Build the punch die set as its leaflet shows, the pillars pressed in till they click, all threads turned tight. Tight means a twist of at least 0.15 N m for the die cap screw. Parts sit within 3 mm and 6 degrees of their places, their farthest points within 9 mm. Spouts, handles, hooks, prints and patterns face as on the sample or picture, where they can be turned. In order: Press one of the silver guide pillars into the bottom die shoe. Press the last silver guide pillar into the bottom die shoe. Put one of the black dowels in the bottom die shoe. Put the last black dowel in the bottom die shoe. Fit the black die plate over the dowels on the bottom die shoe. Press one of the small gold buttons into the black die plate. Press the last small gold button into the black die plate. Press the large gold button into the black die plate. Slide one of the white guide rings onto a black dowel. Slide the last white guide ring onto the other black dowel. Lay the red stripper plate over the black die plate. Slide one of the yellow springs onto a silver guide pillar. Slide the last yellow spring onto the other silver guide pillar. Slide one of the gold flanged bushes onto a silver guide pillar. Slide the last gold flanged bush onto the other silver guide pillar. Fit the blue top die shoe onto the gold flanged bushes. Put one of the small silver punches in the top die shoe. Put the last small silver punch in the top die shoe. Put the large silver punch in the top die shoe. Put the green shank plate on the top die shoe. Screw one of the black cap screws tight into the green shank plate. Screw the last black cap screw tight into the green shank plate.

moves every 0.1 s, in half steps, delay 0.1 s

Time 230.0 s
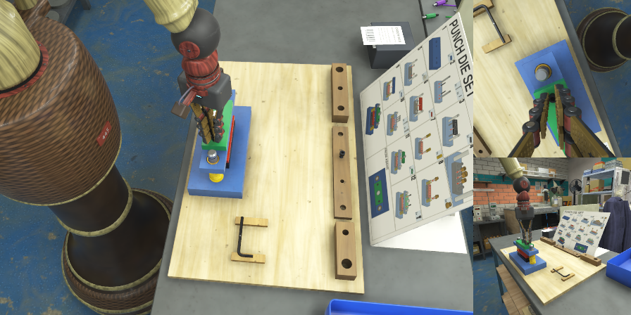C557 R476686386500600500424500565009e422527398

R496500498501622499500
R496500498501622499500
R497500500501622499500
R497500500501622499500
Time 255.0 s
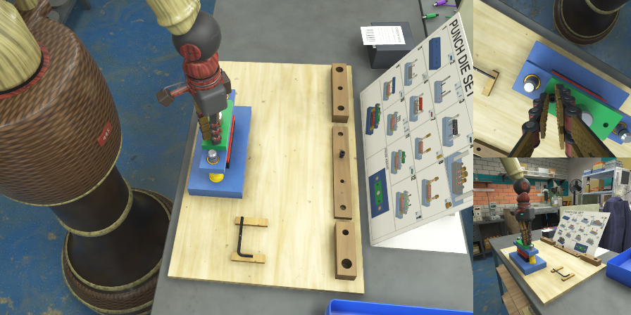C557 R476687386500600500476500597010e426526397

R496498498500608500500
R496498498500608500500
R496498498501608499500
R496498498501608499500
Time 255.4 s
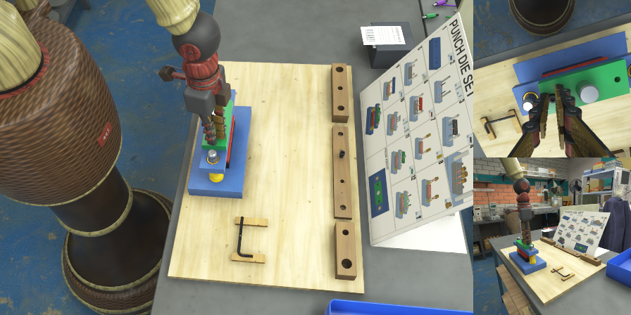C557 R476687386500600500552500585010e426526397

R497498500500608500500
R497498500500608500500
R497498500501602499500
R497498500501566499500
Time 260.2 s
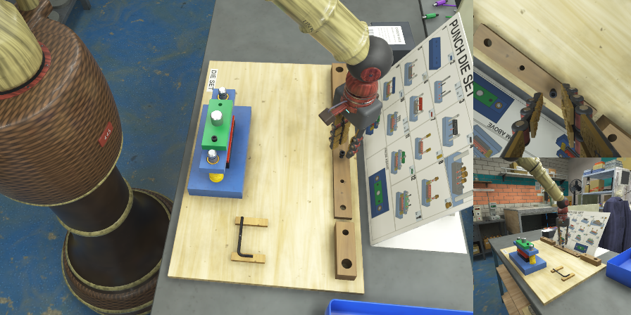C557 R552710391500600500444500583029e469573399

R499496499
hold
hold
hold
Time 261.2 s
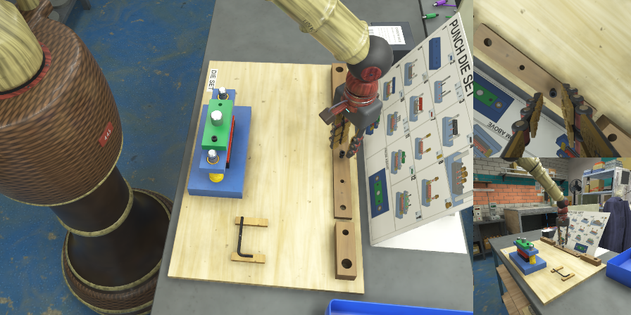C557 R552709391500600500444500583029e469573399

R497524497501500499479
R496524498
R499510499
R497502500
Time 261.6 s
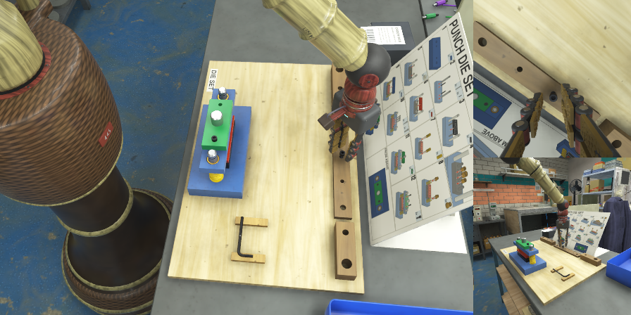C557 R552714391500600500444500583029e470577399

hold
hold
R496496498
hold
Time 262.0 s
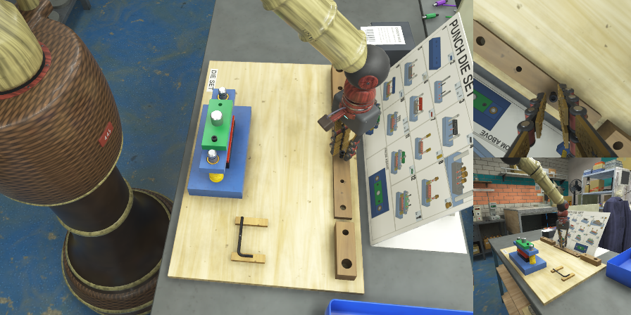C557 R552714391500600500444500583011e470577399

hold
R496480498
R496464498500500500497
R497444500
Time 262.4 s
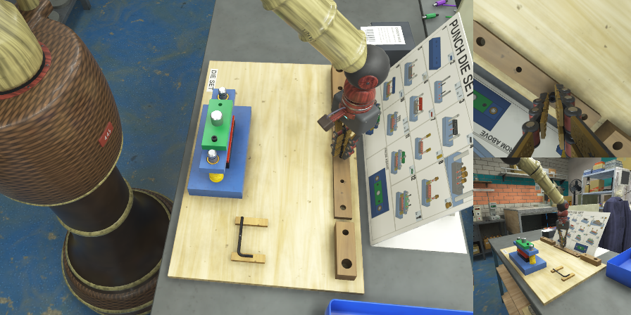C557 R552712391500600500444500583009e469574399

R490436501500496500500
R464428508500474500500
R434426517499446501500
R408432524499422501500
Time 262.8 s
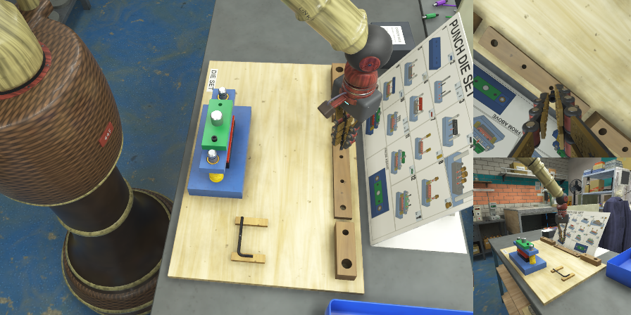C557 R547699392500600500434500575009e462560400

R394444529500408500500
R390454530501402501500
R391454529500402503500
R393454528500402503500
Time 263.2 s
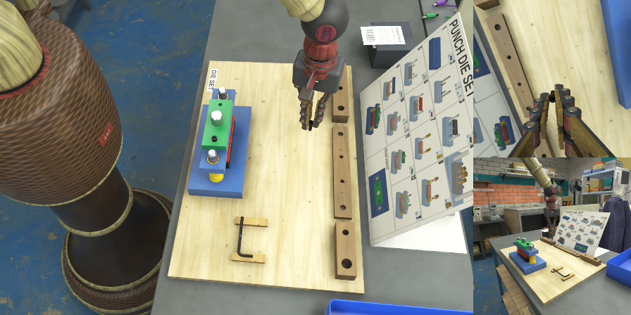C557 R526688399501600500402501518009e448541404

R392454530499400501500
R391454532499400501500
R388454532500402503500
R391454529500402503500
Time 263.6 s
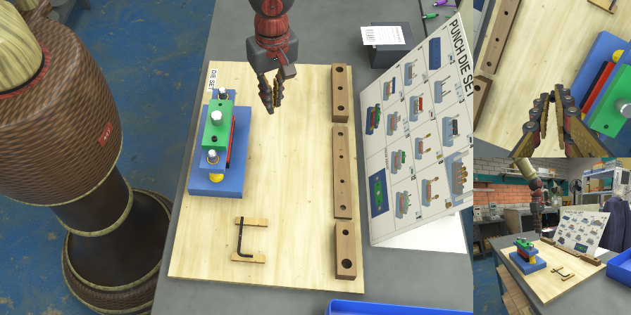C557 R503678405501600500415501448009e431526408

R395456528500404503500
R408466524500418503500
R424482521500436503500
R453504511500462503500
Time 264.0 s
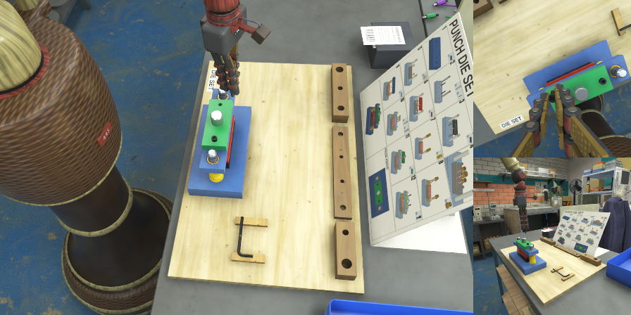C557 R483671411501600500463500407009e416517411

R479516503
R494516500
hold
hold
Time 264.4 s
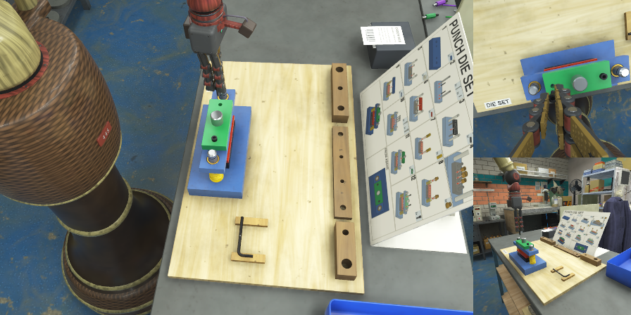C557 R479674412500600500473500404009e417518411

hold
hold
hold
R499510499
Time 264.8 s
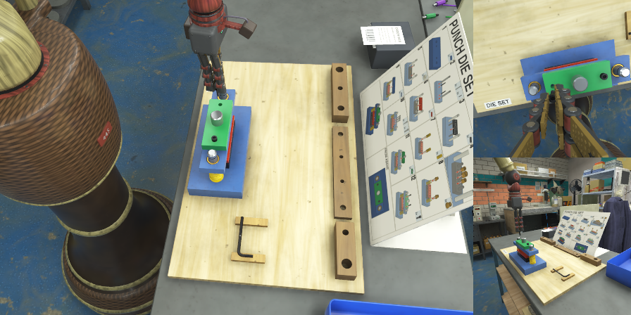C557 R478673412500600500473500404009e417518411

R499522499
R497528497
R497524497
R496518498
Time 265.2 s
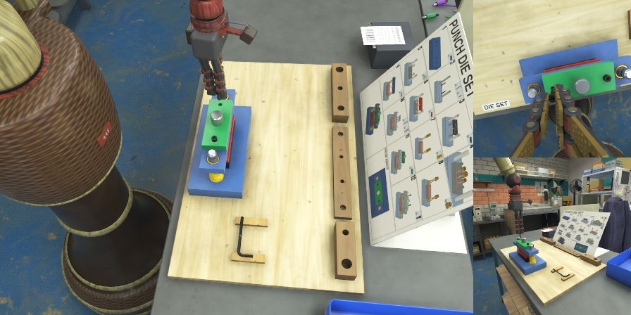C557 R478679412500600500473500404009e421521411

R497510500
R497508500
R497510500
hold
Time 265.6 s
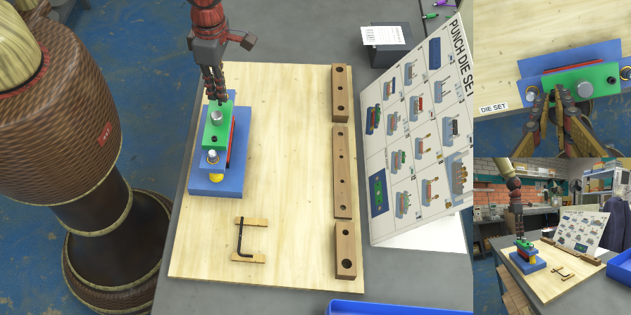C557 R478682412500600500473500404009e423523411

hold
R497496497
hold
hold
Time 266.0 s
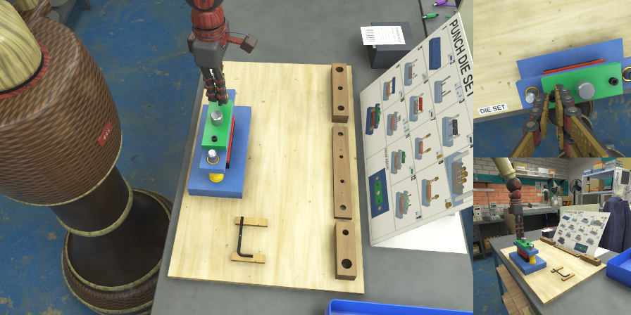C557 R478683412500600500473500404009e423523411

hold
R499504499
R499512499
R497516500
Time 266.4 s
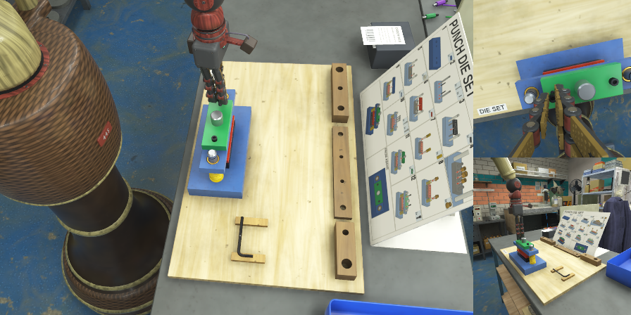C557 R478684412500600500473500404009e424524411

R497512500
R496506498
hold
hold
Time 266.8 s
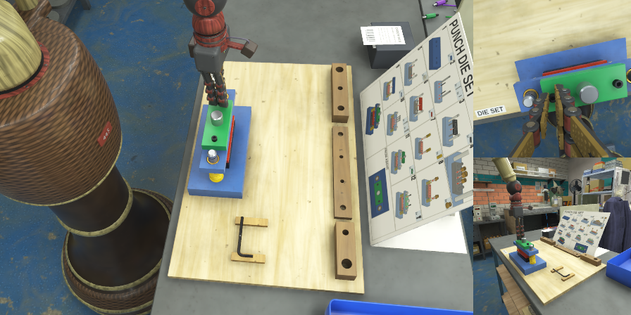C557 R479686412500600500473500404009e426525411

R497500497500548500500
R497498497501598499500
R497498497501620499500
R497498497500622500500
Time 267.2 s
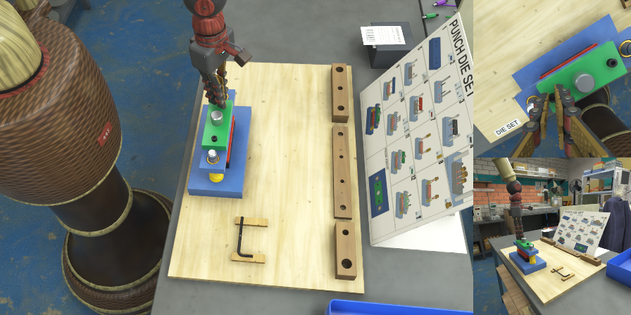C557 R479686412500600500426500433009e425525411

R497498497500620500500
R497498497501620499500
R497498497501620499500
R497498497501620501500
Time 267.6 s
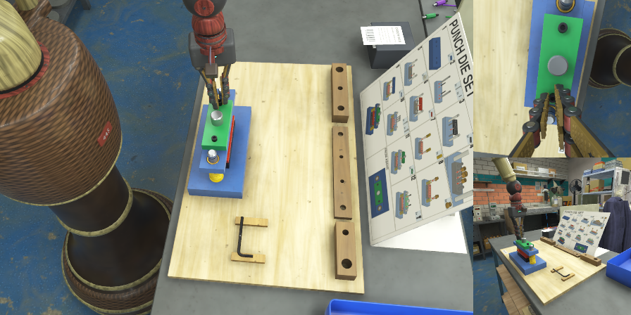C557 R479686412501600500401501515009e425525411

R497498497501620501500
R496498498501620499500
R496498498501620499500
R496498498500620500500
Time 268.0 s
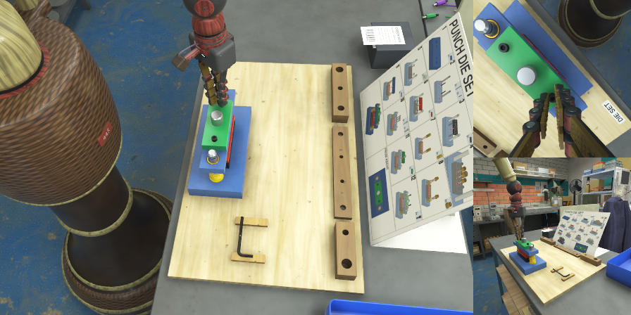C557 R479686412501600500449500586009e426525411

R496498498501620501500
R496498498501620499500
R496498498501620499500
R496498498501620499500
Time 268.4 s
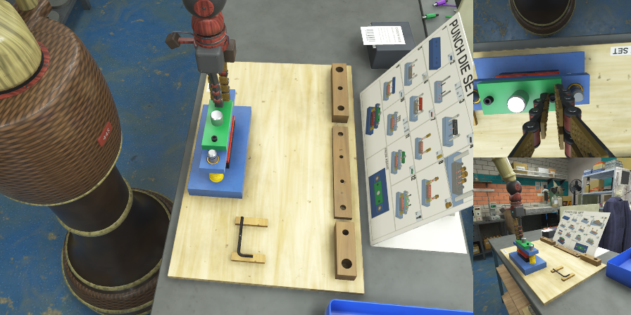C557 R478686412500600500534500594009e426525411

R496498498503620500500
R497498500503620500500
R497498500501620501500
R497498500500620500500
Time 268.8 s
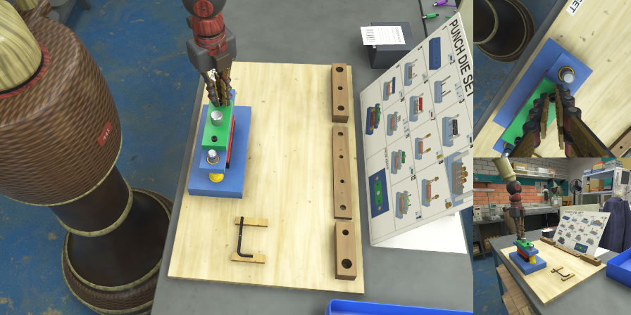C557 R478686412500600500594500534009e426525411

R497498500500620500500
R497498500501620499500
R497498500501620499500
R497498500501620499500
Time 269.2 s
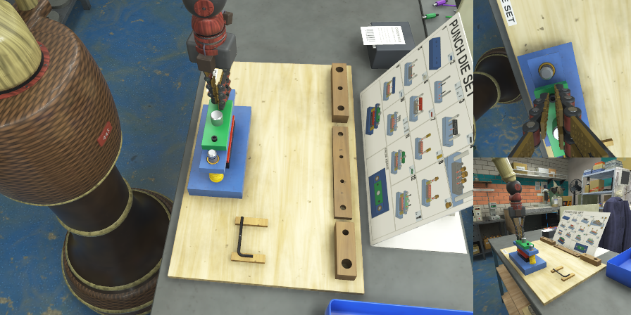C557 R478686412500600500586500449009e426525411

R497498500500620500500
R499498499500612500511
R499498499500572500500
R499498499501528499500
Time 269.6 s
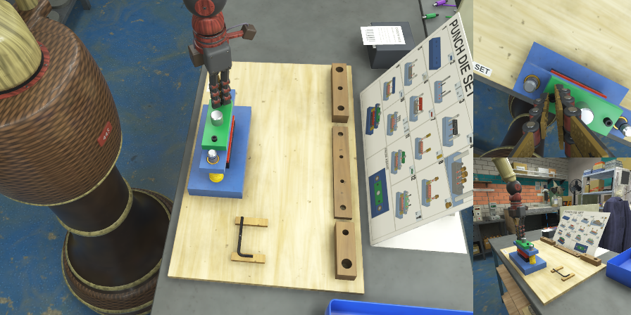C557 R478686412500600500528500404009e426525411

hold
hold
hold
R496496498500490500500
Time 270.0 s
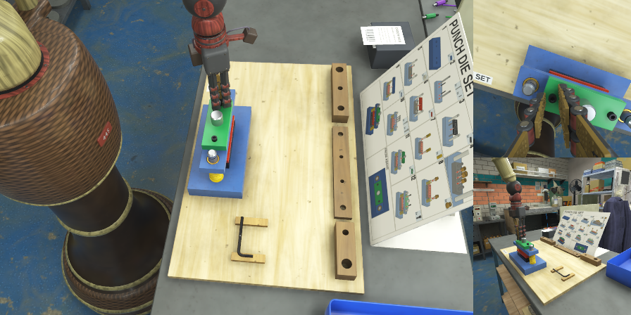C557 R479686412500600500526500403020e426525411

R496488498500450500500
R496482498500406500500
R496482498500384500500
R496486498500380500500
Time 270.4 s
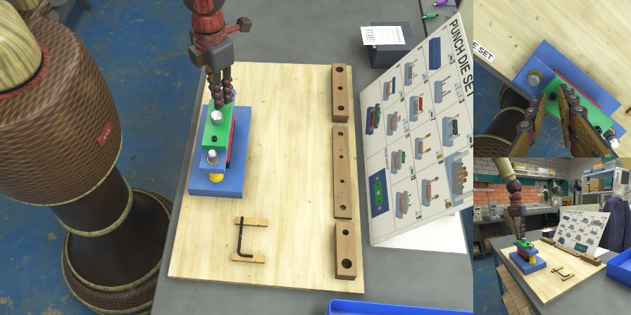C557 R478684412500600500574500433020e425524411

R497490497500378500500
R497494497499378499500
R497498497499378499500
R497498497500380500500
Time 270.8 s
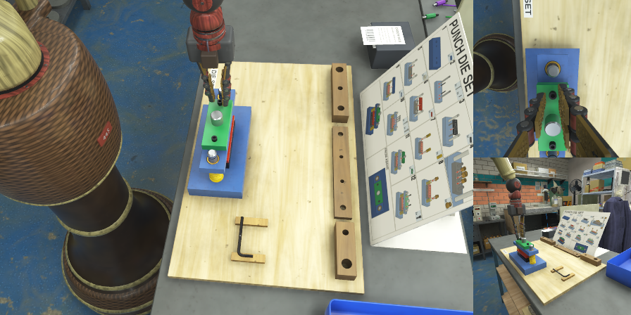C557 R478683412500600500599500516020e424523411

R497496497499380501500
R499496499500378500500
R499496499500378500500
R497498497499380499500
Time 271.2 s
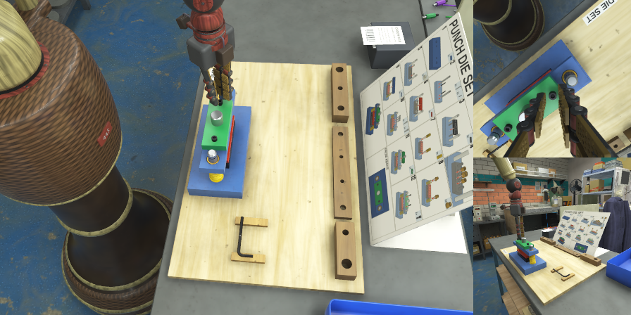C557 R478683412500600500549500587020e424523411

R499498499499380499500
R499496499500378500500
R499496499500378500500
R499498499500380500500
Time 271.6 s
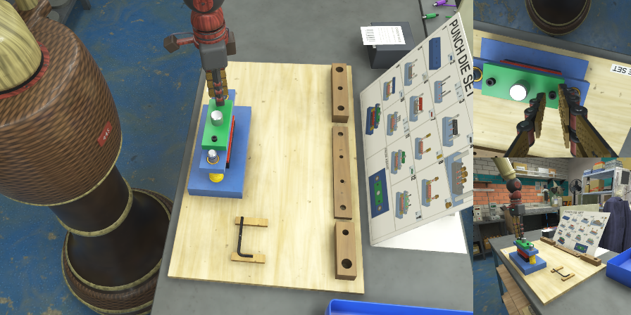C557 R479683412500600500463500593020e424523411

R499498499499380499500
R499496499499378499500
R497496500497378500500
R497498500499378501500
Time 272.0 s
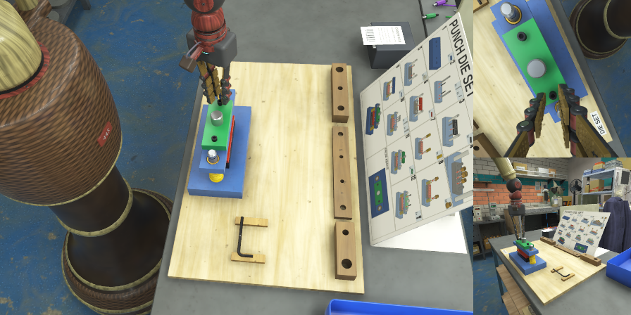C557 R479683412500600500405500530020e424523411

R497502500500380500500
R497508500500380500500
R497510500500378500500
R497508500500378500489
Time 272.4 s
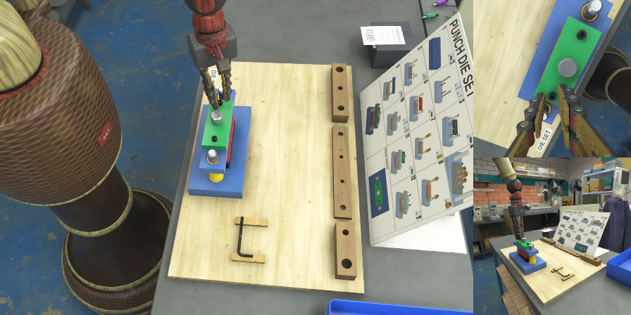C557 R479685412499600500417500445020e426525411

R497504500499380499500
R496500498500388497500
R496498498500428500500
R496496498500472500500
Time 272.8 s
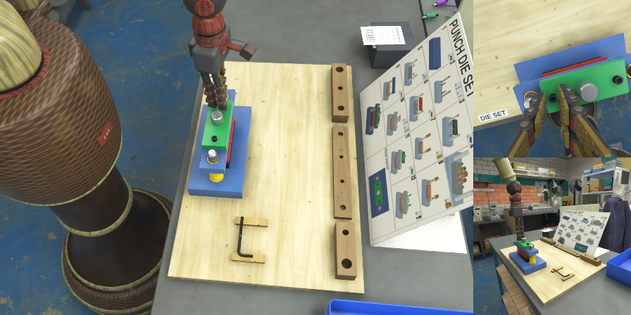C557 R478686412500600500476500403018e426525411

hold
hold
R499498499500502500497
hold
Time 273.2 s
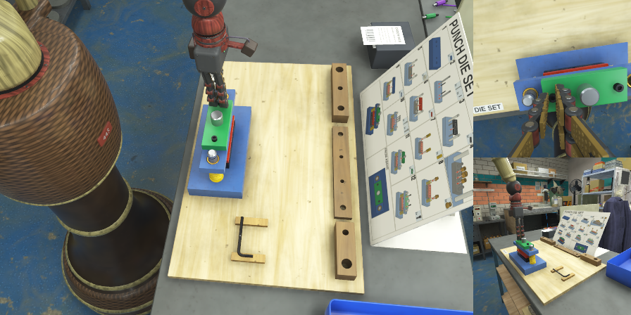C557 R478686412500600500478500402010e426525411

hold
hold
hold
R499498499501548499500
R499498499501598499500
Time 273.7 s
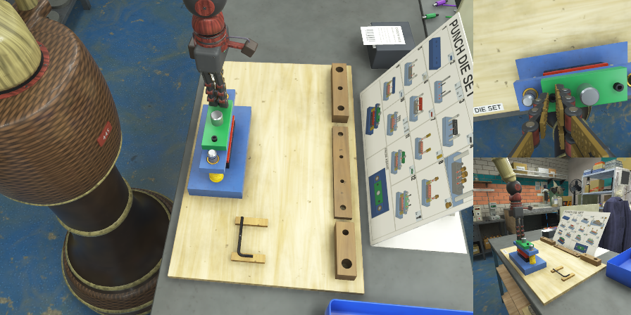C557 R479686412500600500466500406010e427525411

R497498497500620500500
R497498497501620501500
R497498497501622499500
R497498497501622499500
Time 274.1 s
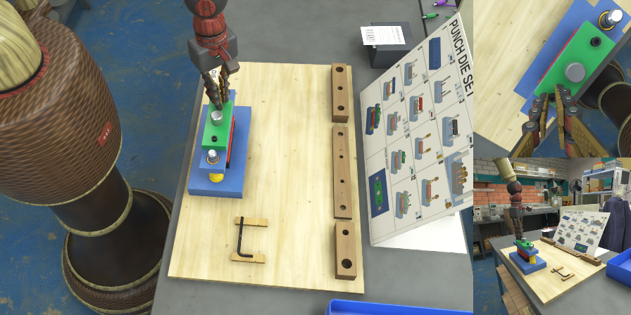C557 R479686412500600500406500467010e427525411

R497498497500620500500
R497498497501620501500
R497498497500622500500
R496498498500622500500
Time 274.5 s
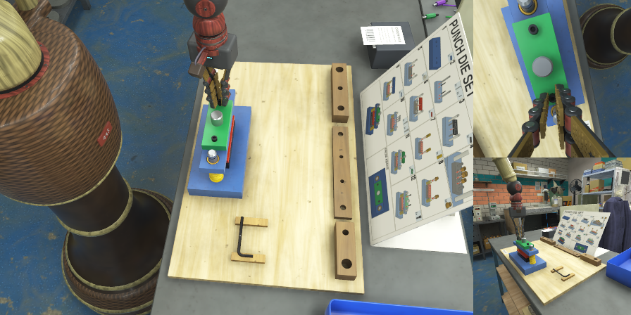C557 R479686412500600500415500553010e427525411

R496498498501622499500
R496498498501620499500
R496498498500620500500
R496498498500622500500
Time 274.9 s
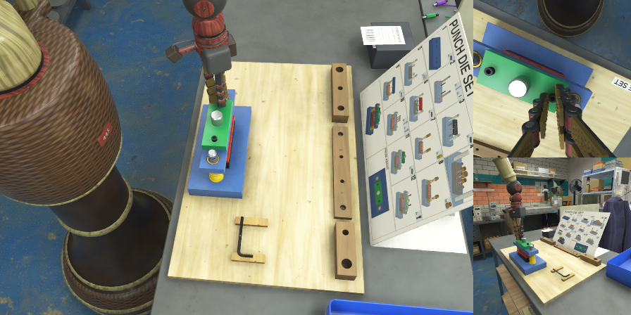C557 R479686412500600500487500599010e427525411

R496498498501622499500
R496498498501620499500
R496498498503620500500
R497498500503622500500
